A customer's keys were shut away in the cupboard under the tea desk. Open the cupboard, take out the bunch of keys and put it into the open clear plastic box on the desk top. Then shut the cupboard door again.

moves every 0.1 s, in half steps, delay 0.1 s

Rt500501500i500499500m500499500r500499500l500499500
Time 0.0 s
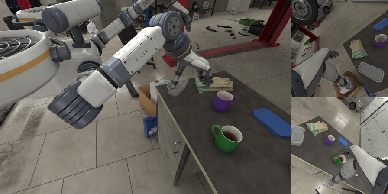C542 R535570344500600501596500527096t515488623i521606624m504606625r487607622l472604602e462549299 L545555444500600500404500472096t515512623i521394624m504394625r487393622l472396602e473542469

R498508500500498498500t500512501i500488501m500488500r500488500l500491505
R496520499497492496500t500512501i500486501l500492504
R491538494494486493500t500514501i500487501m500488500r500489500
R484560491492480489500t500513500i500488500m500488500r500488500l501489503
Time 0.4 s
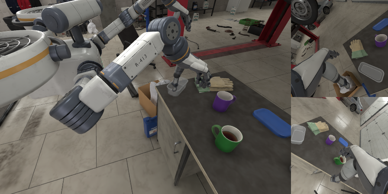C542 R534573343502600499595498531080t515499624i521593625m504595625r487596622l472596607e462552298 L545555444500600500404500472096t515512623i521394624m504394625r487393622l472396602e473542469

R480570494491474487500t500512500i500489500m500488500r500488500l500488502
R483572497489472486500t500501500i500496500m500493500r500493500l500496501e529662511
R482572493489472486500t501513499i500496499m500497499r500494500l500496499e509642525
R477578488487472486500t500504500i500497500m500496500l500498499
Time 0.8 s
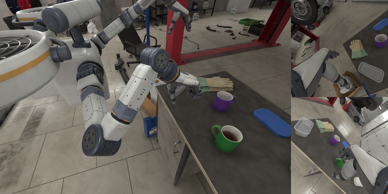C542 R530590341515599494586490551057t515511625i521582626m504583625r488583622l473585610e466589298 L545555444500600500404500472096t515512623i521394624m504394625r487393622l472396602e473542469

R477582488489472486500
R480582490489470486500t500511499i500492500m500494500
R480582490487470486500t500499500i500499500m500499500
R478584490487470484500i500502500
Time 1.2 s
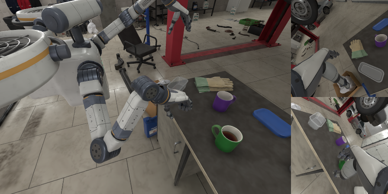C542 R527605339526596491573486567042t515520624i521576625m504578625r488580622l473582609e460609305 L545555443500600500404500472096t515512623i521394624m504394625r487393622l472396602e473542469

R478582490489470484500i500504500
R480582490489470484500
R482582491487470484500
R487582495487472484500
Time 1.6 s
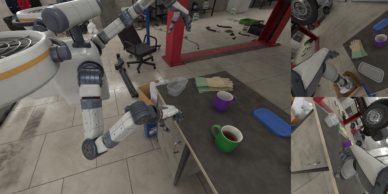C542 R522626336542590490552485584050t515515624i521579625m504579625r488580622l473582609e441625316 L545555443500600500404500472096t515512623i521394624m504394625r487393622l472396602e473542469

R489582496489470484500
R490584500489470486500
R493584504487470486500
R498582509487470484500e475514529
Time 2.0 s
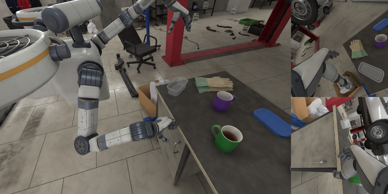C542 R521642336552585492534488593050t515515624i521579625m504579625r488580622l473582609e432628322 L545555443500600500404500472096t515512623i521394624m504394625r487393622l472396602e473542469

R502580512489470484500
R505582515489470484500
R507582517489470484500
R509578516489472484500
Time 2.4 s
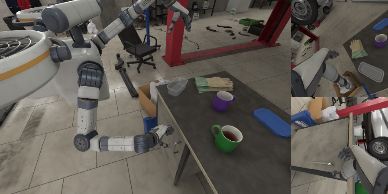C542 R522660339563577498511493599050t515515624i521579625m504579625r488580622l473582609e428631327 L545555443500600500404500472096t515512623i521394624m504394625r487393622l472396602e473542469

R509572514489474486500
R506552511492480489500
R504532507494488493500
hold
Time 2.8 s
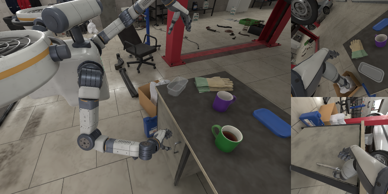C542 R524673342570571505494499600050t515515624i521579625m504579625r488580622l473582609e430632329 L545555443500600500404500472096t515512623i521394624m504394625r487393622l472396602e473542469

hold
hold
hold
R502504500t500505500i500495500m500495500r500495500l500494500 Lt500492501i500507501m500508500r500508500l500506503
R510510498 Lt500489501i500512501m500512500r500512500l500509505
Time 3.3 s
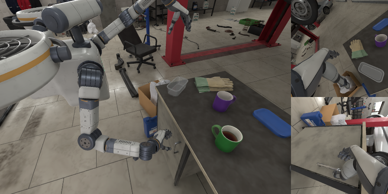C542 R524674342571571505493500600050t515515624i521579625m504579625r488580622l473582609e431633329 L545555443500600500404500472096t515512623i521395624m504394625r487393622l472396602e473542469

R518518498t500505500i500495500m500495500r500495500l500495500 Lt500487501i500514501m500512500r500512500
R524526497t500504500i500495500m500495500r500495500l500495500 Lt500498500i500501500m500501500r500506500
R528532496t500504500i500495500m500495500r500495500l500495500 L500502498t500484501i500507501m500504500r500506500l501505502
R532532496t500504500i500495500m500495500r500495500l500495500 L496510491500502500500t500497500i500501500m500501500r500504500
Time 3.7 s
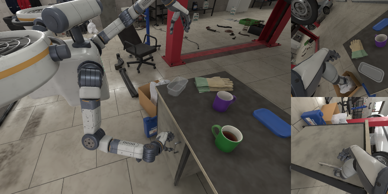C542 R528678342571571505493500600037t515521624i521572625m504572625r488573622l473574609e435633330 L545555443500600500404500472080t515500625i521406626m504405625r488407622l472405607e473542469

R530530496t500504500i500495500m500495500r500495500l500495500 L489524478498506500500t501481500i500510500m500506500
R524526497t500504500i500495500m500495500r500495500l500495500 L480542463498510500500t500504499i500497499m500501500l500499500
R516518499t500504500i500495500m500495500r500494500l500495500 L474556450498512500500t500495500i500502500m500503500l500501500
R508508498t499505500i500495500m500495500r500494500l500495500 L472562442496512501500t499509499i500498499l500501500
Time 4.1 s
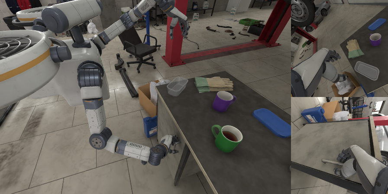C542 R534685341571571505493500600026t516525624i521566626m504566625r488567622l472567609e442634331 L542562437500600499403500477064t515489625i521411626m504409625r488410622l473408608e474545472

Rt499505500i500495500m500495500r500494500l500495500 L469564439496514501500
R502500500t500505500i500494500m500495500r500494500l499495500 L469566439496514501500i500499500
R500500500500500502500t500505500i500494500m500495500r500494500l499495500 L469566439496514501500t500502500
R500500500t500505500i500494500m500495500r500494500l499495500 L470566441496516501500
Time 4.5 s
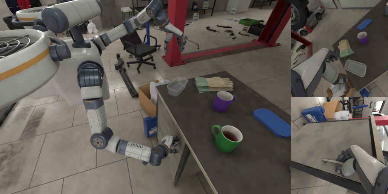C542 R535685341571571505493500600013t515531625i521559626m504560625r488559622l473561609e444634331 L536576424500600496401500487070t515495624i521411625m504410625r488410622l473412610e476553475

Rt500505500i500499500m500495500r500494500l500495500 L470566441496516501500
Rt500505500i500500499m500495500r500495500l500501500 L469566439496514501500
R500500498t500501500m500495500l500501500 L471566438496514501500
R493500497t501512495i499490497m500498498r500497500l500499500 L469566439496514501500
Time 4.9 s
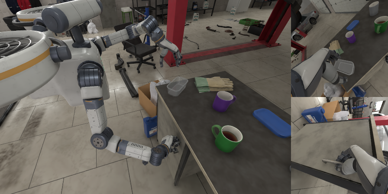C542 R535685341570571505493500600005t515536625i521559626m504553626r488552622l473559609e444634331 L529591410499600494400499499070t515496624i521411626m504410625r488410622l473412610e478561473

R483500497t503526488i499482494m500496496l500498500 L469564439496514501500
R473500497t504532484i499478492m500495496 L469564439496514501500
R460500496t505534482i499477490m500495497l500497499 L469566439496514501500
R444500497t506536479i498475488m501495498 L470564441498514500500
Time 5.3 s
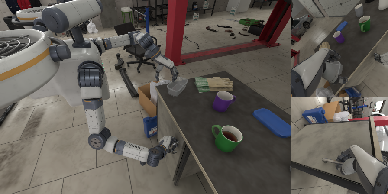C542 R530685340570571505493500600000t515540623i521557626m504548622r488550622l473558609e439634330 L522607395498600491401499511070t515496624i521411626m504410625r488410622l473412610e481572467

R433500499t506538477i498473487m501496498 L470564441498516500500
R425500505 L469566439496516501500
R424498507i498473487m500495498r499500500 L470566441496514499500
R422500510r499501501 L469566439496514499500
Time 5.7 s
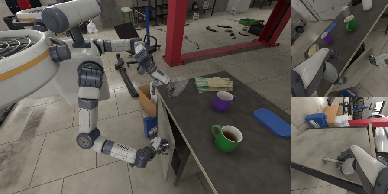C542 R517685339571571505493500600000t515543622i522556626m505547622r488546620l475555608e428633331 L516620383497599490402499521070t515496624i521411626m504410625r488410622l473412610e483578462

R423500514t506536478 L470564441496514501500
R424500517i497472486m500495497 L472560444496512501500
R428500519 L476554450496512499500
R440498518 L482540463498510498500
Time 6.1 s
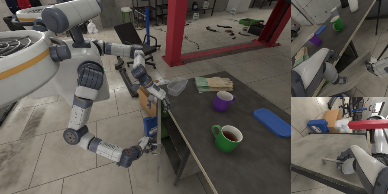C542 R500685341571571505493500600000t516544622i521556626m504546621r489542618l474554608e414629334 L510633370496599488405499530070t515496624i521411626m504410625r488410622l473412610e483587453

R460498514 L489524478
R482498510 L494510491498502500500
hold
hold
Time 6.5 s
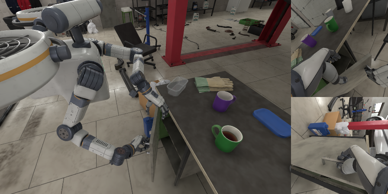C542 R493685342571571505494500600000t516544622i521557626m504545621r489541617l474555608e406626338 L508638366495599487406500534070t515496624i521411626m504410625r488410622l473412610e482591449

Rt505532481i498474488r499505503l499500500 L500510500t500497500i500501500m500502500r500502500l499499500
Rt502516493i499488496m500498499r499502502 L500522500t500495500i500510500m500510500r500510500l499502500e494522499
Rt500499500i500501500m500501500r500501500l500501500 L498532500t500495500m500505500r500505500e487538498
Rt500498500i500502500m500503500r500503500l499503500 L498536500t500495500i500504500m500505500r500505500l500502499e484546499
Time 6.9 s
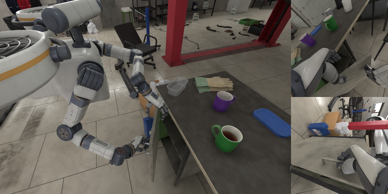C542 R493685342570571505493500600000t516544622i521557627m504545621r489541617l473555608e406626338 L508641366495599487406500534061t515492624i521416626m504416625r488416622l473414610e481593449

Rt500496499i500504499m500505500r500504500l500503500 L498538500t500496500i500502500m500503500r500503500l500503499e483544497
R498498502t499486501i500512499m499516503r497523503l499510501 L498538502500502500500t500496500l500503500e484538499
R486492501500500500500t499472501i500519499m499526504r499531504l499520501e484486493 L500538502t500496500i500504500m500501500e484536499
R471484498t499477502m500522503r499524503l498519501e471472486 L500538500t501486499i500508499m500504499l500501500e481538498
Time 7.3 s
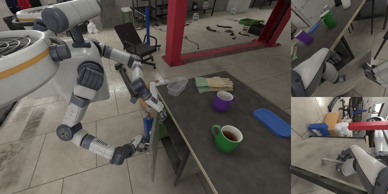C542 R492684343570571505493500600022t515528623i521569626m503562624r487561620l472566609e405625337 L508651366495599487406500535051t515487624i521421626m504420625r488420622l473417609e477604449

R459476480507506505500t500488501i500508500m501514501r501513501l500513500e466468484 L498538500t500496500i500503500m500502500e483532497
R457472460515514511500r500507501 L498536500t500502500i500497500m499500500e483530497
R468478441519518514500t500501500m501503500 L498532500m500498500e481528498
R480486431522522518500i500499500 L498526500i500497500m500499500e483524497
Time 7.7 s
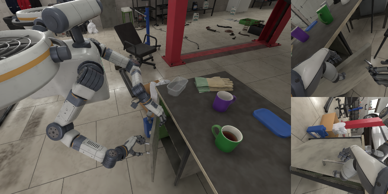C542 R484680338566574506499493600045t515516624i521578626m504576625r488579622l472579609e400620334 L507658366495599487406500535046t515483624i521422626m504421625r488420622l473418609e474609449

R493488426522524518500r500496499 L498516500t500502500e491514498
R502488438522522518500e522504475 Le498504498
R514486450522522518500
R527486462522524520500 L498500500500502500500
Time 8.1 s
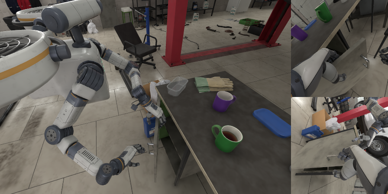C542 R483677323557582509518477596045t515517624i521577626m504577625r488577621l472579609e402619328 L507661366495599487406500535050t515486624i521421625m504421625r488420622l473418609e472612448

R542484473522524520500 L487500507500504500500
R552484483522524518500 L472500514500510502500
R562484496522522518500 L453500530501518504500
R568484503520522516500 L442500544501528506500i500504500
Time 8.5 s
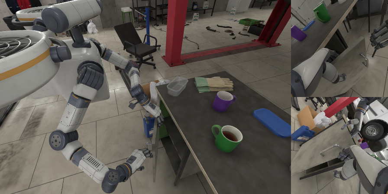C542 R492674319547587515538465586045t515517624i521577626m504577625r488577621l472579609e409620323 L503661368494599487408499540052t515486624i521417626m504420625r488420622l473418609e471613451

R571484508520522516500 L441502553501534506500i500505500
R568488515522524516500 L448502555502534508500
R566494525520526516500 L454500556502534508500i500504499
R558500535518526517500e524508497 L461500559502536508500e497468566
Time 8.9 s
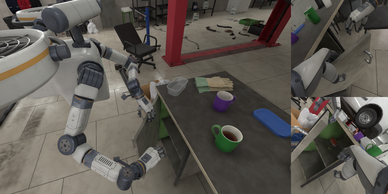C542 R507671321538590521557459571045t515517624i521577626m504577625r488577621l472579609e419622319 L490661380486599490421495561051t515486624i521420626m504421625r488420622l473418609e469612465

R545506550515524513500 L465500560504536507500
R530516559510524510500 L470500561504536507500
R513524565506520507500 L475500560504536507500
R501526567503516504500 L482502561503536505500
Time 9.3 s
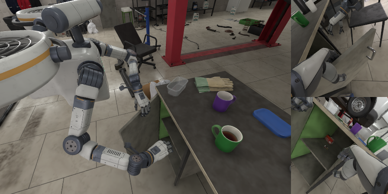C542 R515674333533591524573460556045t515517624i521577626m504577625r488577621l472579609e422625321 L482660393480598497441491580050t515486624i521421625m504421625r488420622l473418609e467605479

R493528565500514502500e476506523 L486502560505534505500i499503500
R491530565498514502500 L488500560505534505500
R489530566498514502500 L489500557505536505500
R489528566498512502500 L491502555505536505500
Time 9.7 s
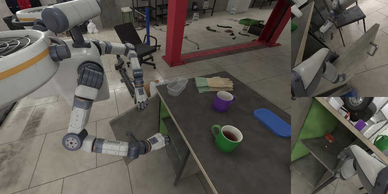C542 R514680347533592520579462547045t515517624i521577626m504577625r488577621l472579609e417627326 L479660406477597505464486592050t515486624i521420625m504421625r488420622l473418609e465597488

R488528564498512502500 L492502553507536505500i500503500
R491528565498512502500e488512539 L490502549507536505500
R491528565498512502500e491510536 L489502547507536505500
R490528563498512502500e491512545 L491500547505536505500
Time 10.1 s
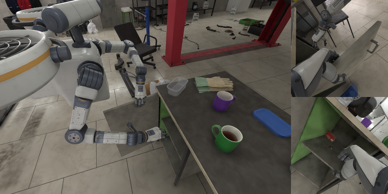C542 R511687361532593516584464540045t515517624i521577626m504577625r488577621l472579609e414630336 L476661417476596516491482598050t515486624i521420625m504421625r488420622l473418609e464593492

R492524553498510502500e493510546 L493500548505536503500i500503501
R494518540500508500500e495508538 L497500547506536501500
R496510521500504500500e498504519 L499500545509534502500
Re499502506 L500502541507532503500
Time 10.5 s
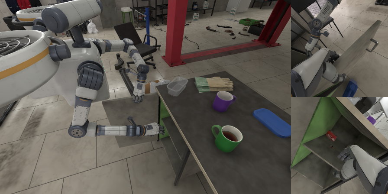C542 R510692371532594513587465534045t515517624i521577626m504577625r488577621l472579609e412632346 L475660429480594527520477595050t515486624i521420626m504421625r488420622l473418609e463590494

L502502530504524501500i500504499
L502498522504516499500
L502484510i500500499
L500468502500502500500i500497500
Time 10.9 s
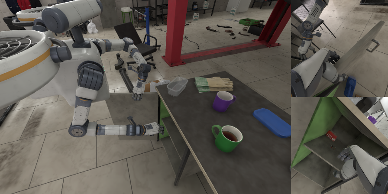C542 R510692371532594513587465534045t515517624i521577626m504577625r488577621l472579609e412632346 L475660434484593532533475591048t515486624i521424625m504421625r488420622l473418609e463589494

L498446502498500500500
L497430507494498501500e490460520
L500438518482494500500e465472538
L498458531471492500500e441488551
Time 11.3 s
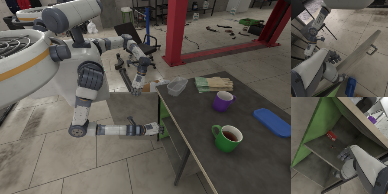C542 R510692371532594513587465534045t515517624i521577626m504577625r488577621l472579609e412632346 L475648435484595528532478592050t515486624i521421625m504421625r488420622l473418609e462584497

L497476537467492499500e429504551
L497484535467492499500e429510543
L497490535467490499500e430508537
L497492537467490499500
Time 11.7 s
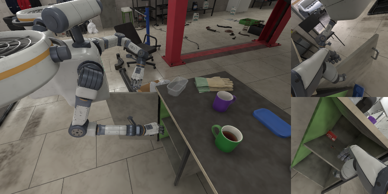C542 R510692371532594513587465534045t515517624i521577626m504577625r488577621l472579609e412632346 L474642442484599502525502597050t515486624i521421625m504421625r488420622l473418609e448583507

L497492535467492499500
L497492535467492499500
L497492535467492499500
L497492535469492498500
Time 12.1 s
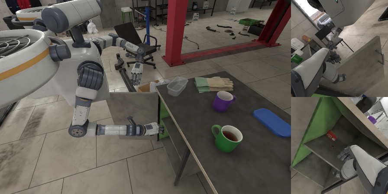C542 R510692371532594513587465534045t515517624i521577626m504577625r488577621l472579609e412632346 L474640449487596476519526595050t515486624i521421625m504421625r488420622l473418609e434585513

L497494535469492498500
L497494533471492498500
L498496523477494498500
L499498515485496499500
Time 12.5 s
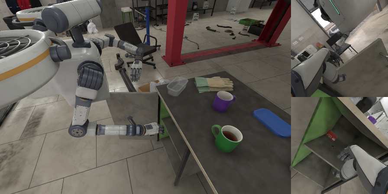C542 R510692371532594513587465534045t515517624i521577626m504577625r488577621l472579609e412632346 L473638455491589455514546588050t515486624i521421625m504421625r488420622l473418609e426586514

L500498508494498499500
L500500502
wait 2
Ri500501500
Rt516508501i501510500m500505502r500501500
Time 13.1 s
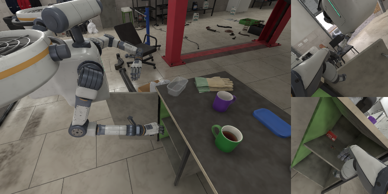C542 R510692371532594513587465534045t515517624i521577626m504577625r488577621l472579609e412632346 L473638456493587451513550586050t515486624i521421625m504421625r488420622l473418609e424586514

Rt540526494i502534495m499523503r499513501l499504499
Rt551548478i504552483m500545498r497537497l496512497
Rt536562461i504549476m500558484r496555485l491528489
Rt501564455i503528481m501546480r496547480l490535480
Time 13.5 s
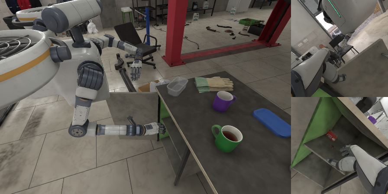C542 R510692371532594513587465534049t570562605i525628611m504623623r485614619l468593606e412632346 L473638456493587451513550586050t515486624i521421625m504421625r488420622l473418609e424586514

Rt485543468i502512489r498524485l492528480
Rt488517488i501506493m500511491r499510491l498509493
Rt494501501i501500500m500498502l500502499
Rt497491511i502491509m500451519r501476514l501491508
